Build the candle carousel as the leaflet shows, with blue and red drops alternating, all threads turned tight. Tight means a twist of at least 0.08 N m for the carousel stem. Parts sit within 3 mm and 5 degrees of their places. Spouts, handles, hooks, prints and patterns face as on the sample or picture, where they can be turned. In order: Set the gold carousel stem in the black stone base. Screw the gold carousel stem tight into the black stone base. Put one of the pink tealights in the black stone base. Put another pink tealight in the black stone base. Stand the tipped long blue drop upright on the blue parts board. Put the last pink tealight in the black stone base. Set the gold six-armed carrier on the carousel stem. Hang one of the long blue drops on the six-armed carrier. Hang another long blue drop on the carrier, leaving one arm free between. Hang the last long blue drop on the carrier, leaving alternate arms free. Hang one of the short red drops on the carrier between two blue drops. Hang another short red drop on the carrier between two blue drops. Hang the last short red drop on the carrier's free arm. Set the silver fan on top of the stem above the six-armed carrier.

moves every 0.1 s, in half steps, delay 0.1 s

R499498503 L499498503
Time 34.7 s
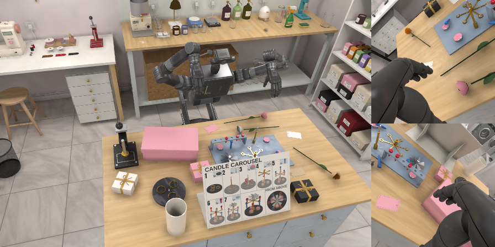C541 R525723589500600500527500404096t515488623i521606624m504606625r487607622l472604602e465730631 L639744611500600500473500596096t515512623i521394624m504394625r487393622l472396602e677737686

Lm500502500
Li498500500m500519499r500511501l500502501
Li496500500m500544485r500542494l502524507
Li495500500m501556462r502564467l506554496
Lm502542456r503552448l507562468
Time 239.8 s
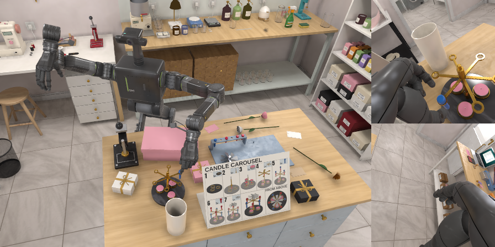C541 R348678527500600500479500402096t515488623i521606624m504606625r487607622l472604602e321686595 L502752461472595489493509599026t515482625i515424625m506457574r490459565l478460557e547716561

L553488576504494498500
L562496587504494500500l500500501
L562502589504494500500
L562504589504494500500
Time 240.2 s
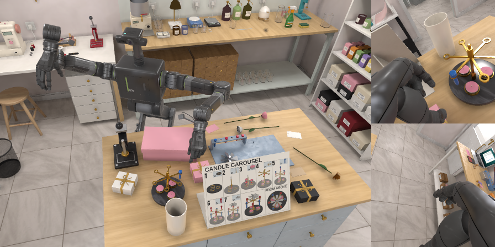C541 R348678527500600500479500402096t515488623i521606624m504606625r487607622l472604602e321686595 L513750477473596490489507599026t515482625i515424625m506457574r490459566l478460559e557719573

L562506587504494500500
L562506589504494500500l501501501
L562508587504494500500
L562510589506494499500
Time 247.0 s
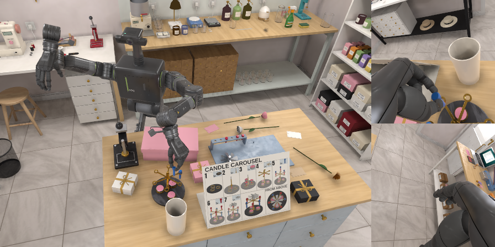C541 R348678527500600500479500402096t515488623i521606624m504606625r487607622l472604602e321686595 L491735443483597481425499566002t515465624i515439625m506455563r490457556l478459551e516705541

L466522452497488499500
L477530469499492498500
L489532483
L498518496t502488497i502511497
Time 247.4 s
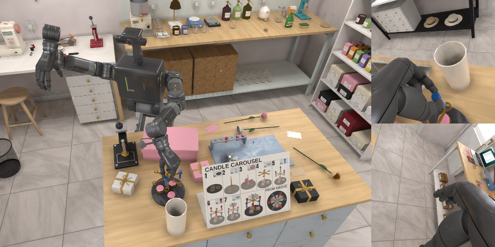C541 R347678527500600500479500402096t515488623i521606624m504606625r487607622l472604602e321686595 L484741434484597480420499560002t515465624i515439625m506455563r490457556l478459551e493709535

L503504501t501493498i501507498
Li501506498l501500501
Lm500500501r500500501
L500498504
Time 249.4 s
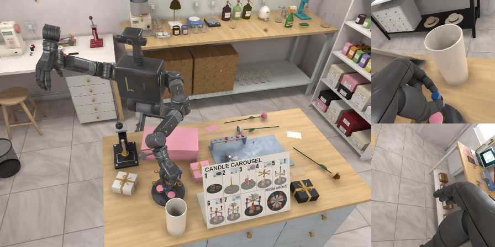C541 R348678527500600500479500402096t515488623i521606624m504606625r487607622l472604602e321686596 L484756434486596478420502560003t515465625i515438625m506455564r490457557l478459552e499716534

hold
hold
hold
hold
hold
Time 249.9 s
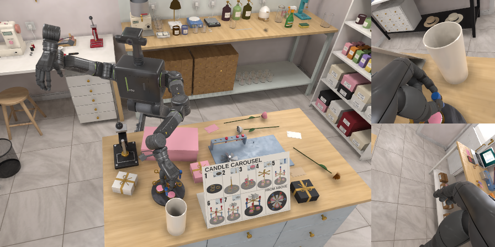C541 R348678527500600500479500402096t515488623i521606624m504606625r487607622l472604602e321686596 L484758433486597478420502560003t515465625i515438625m506455564r490457557l478459552e499716534

L503498505
hold
hold
Lt500494498m500500501r500500501
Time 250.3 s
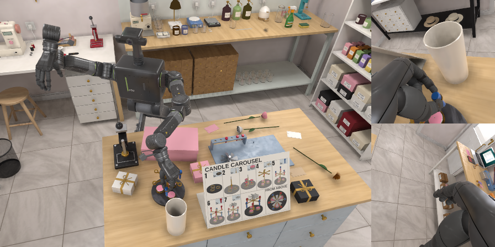C541 R348678527500600500479500402096t515488623i521606624m504606625r487607622l472604602e321686596 L484758434486597478420502560003t515465625i515438625m506455564r490457557l478459552e500716534

hold
hold
Lt500496499i501505499
L502496504500498500500t500499500i500501500
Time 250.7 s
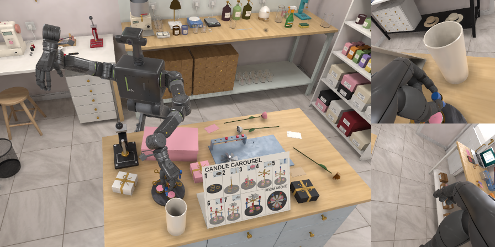C541 R348678527500600500479500402096t515488623i521606624m504606625r487607622l472604602e321686596 L484758434486597478420502560003t515465624i515438625m506455565r490457558l478459552e500716534

Lt500501500i500499500
Li500499500
Lt501502500i500498500
Lt501503500i500497500m500500499
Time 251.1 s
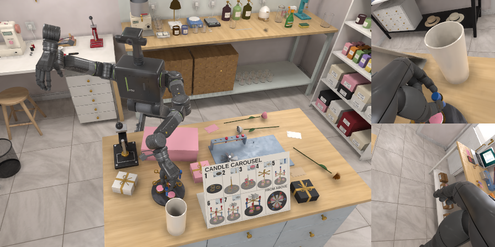C541 R348678527500600500479500402096t515488623i521606624m504606625r487607622l472604602e321686596 L484758434486597478419502559006t515467625i516437625m506455565r490457558l478459552e500716534

Lt500509500i499493500m500500502r500501501l500500501
L499496503t500513500i500488500m500499503r500500503l501502503
L499488503t500517500i500484500m500501507r500502506l500501503
L501478502t500518500i500482500m500500506l501503504
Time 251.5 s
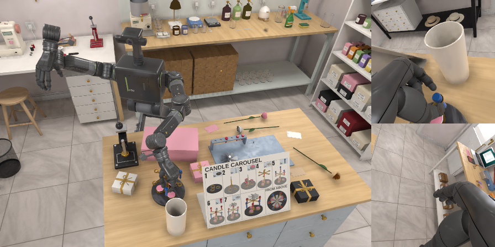C541 R348678527500600500479500402096t515488623i521606624m504606625r487607622l472604602e321686596 L484758434486597478419502559017t515475625i515429625m506455566r490458559l478459553e500716534

L501472502t500519500i500482500m500501505
L501470506t500518500i500482500m500500503r500500502l501501503
L503462519t500516500i500484499m500501502r500500502
L511456535503502501500t500514499i500489498
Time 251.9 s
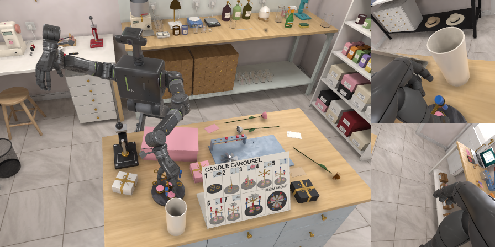C541 R348678527500600500479500402096t515488623i521606624m504606625r487607622l472604602e321686596 L484753434486597478419502559051t515497625i515406626m506456573r490460564l479462558e499714534

L528458562507504501500i500496499l500499501e574466525
L542468584513506500500e594470537
L554476598516506501500e603480546
L556486599516506501500e598492550
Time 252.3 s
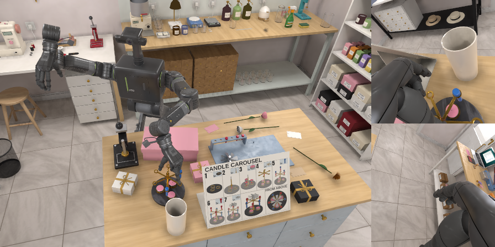C541 R348678527500600500479500402096t515488623i521606624m504606625r487607622l472604602e321686596 L489745445486597482421500561068t515510624i515397625m506457574r490460566l479461559e513708539

L556490599516506501500e591494554
L555496597516508501500e583498556
L555498597516508501500
L558500598516506501500
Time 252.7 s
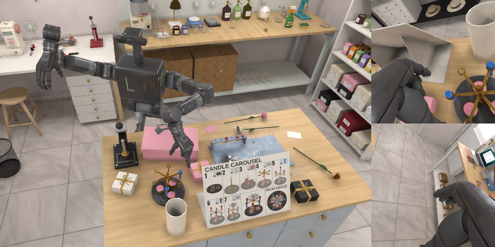C541 R348678527500600500479500402096t515488623i521606624m504606625r487607622l472604602e321686595 L501743466485599493424493564069t515511623i515396624m506457574r490460566l479461559e533707550

L559502600516506501500
L558504598516508501500
L557504596516508501500
L557506596516508501500
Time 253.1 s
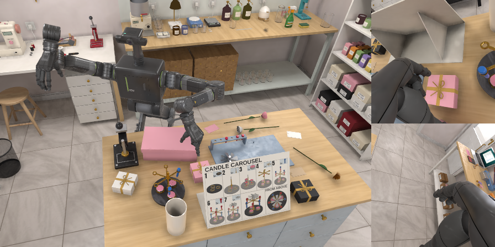C541 R348678527500600500479500402096t515488623i521606624m504606625r487607622l472604602e321686595 L513744486485599504427486567069t515511623i515396624m506457574r490460566l479461559e548711563

L561506595515508499500
L563508591515508499500
L570508587518508500500
L575510583516508501500
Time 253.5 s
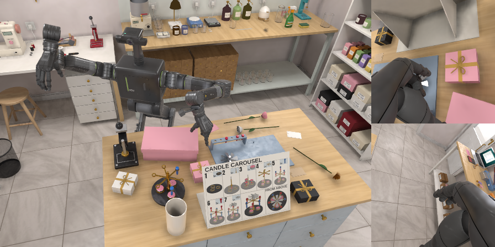C541 R348678527500600500479500402096t515488623i521606624m504606625r487607622l472604602e321686595 L526746506486598515431480569069t515511623i515396624m506457574r490460566l479461559e559718577

L577510579515508499500
L577512579514510497500
L577514577515510499500
L575516578513508500500
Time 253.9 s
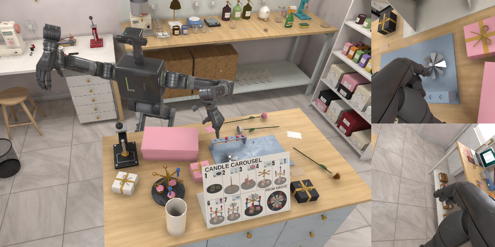C541 R348678527500600500479500402096t515488623i521606624m504606625r487607622l472604602e321686595 L542748523487596526435472571069t515511623i515396624m506457574r490460566l479461559e565727592

L576518576513508500500
L576522576515510499500e508528568
L576526576515510499500e507514578
L575530574512508498500e502502582
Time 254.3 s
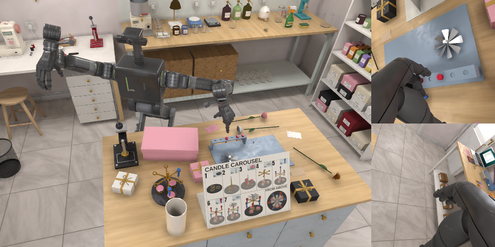C541 R348678527500600500479500402096t515488623i521606624m504606625r487607622l472604602e321686595 L559753539489593536440465572069t515511623i515396624m506457574r490460566l479461559e568735606

Re499498503 L573536570512508498500e499490584
L571544567512508498500e494478580
L566556558511508499500e492474574
L557562545509506500500e491484557
